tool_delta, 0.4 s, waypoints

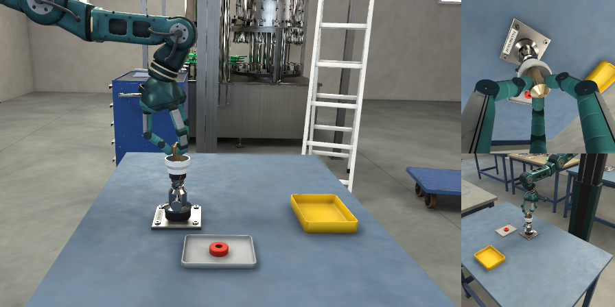R -111 241 844, 25 97 2, 97 -25 4, 20, tips 0 -17 151, 16 9 151, -16 9 151. Base. Camera 416, 1 28 96, 100 -3 0

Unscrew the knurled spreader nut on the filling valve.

R499504499499526395522t500539470i455474451m545474451 B500500500
